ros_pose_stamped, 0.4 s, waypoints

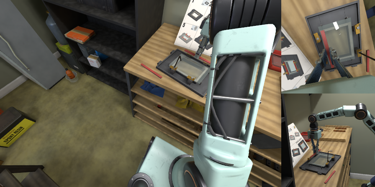R 590 156 972, -1 0 -100, -98 21 1, 12. Base. Head 30 58. Camera -20 170 1393, 46 27 -85, 51 -86 0
pose: {position: {x: 0.5903, y: 0.1555, z: 0.9718}, orientation: {x: 0.627, y: -0.779, z: -0.003, w: 0.002}}
gripper: {position: 0.0121}
base: {forward: 0.0000, left: 0.0000, turn_left: 0.000}
head: {pan: 0.530, tilt: 1.014}

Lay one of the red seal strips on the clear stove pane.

pose: {position: {x: 0.5965, y: 0.1542, z: 0.9545}, orientation: {x: 0.627, y: -0.779, z: -0.004, w: 0.002}}
gripper: {position: 0.0000}
base: {forward: -0.0001, left: 0.0000, turn_left: 0.000}
